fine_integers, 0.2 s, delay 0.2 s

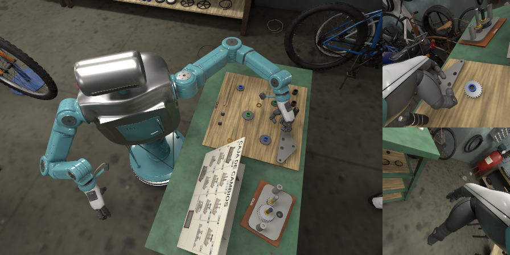R 425 -226 17, -10 0 -100, 100 0 -10, 96, tips 15 -12 123, 21 106 124, 4 106 125. L 330 610 99, 7 -19 -98, -93 -37 1, 17, tips 17 -25 107, 17 -70 108, 7 -44 74. Base. Camera 741 138 1026, -49 8 -87, 26 96 -6
42460,-22624,1659,-21710,-21711,1054,9600,1501,-1200,12308,2122,10562,12426,403,10631,12533,32967,61004,9943,24953,-16912,2461,1678,1732,-2479,10662,1692,-6958,10821,659,-4356,7370,0,0,0

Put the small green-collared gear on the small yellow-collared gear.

42478,-22630,1700,-21720,-21723,1030,9600,1500,-1198,12309,2123,10560,12426,403,10630,12534,24198,65980,8384,24289,-17776,2485,1647,1671,-2500,10663,1695,-6964,10817,661,-4357,7382,7,-9,0
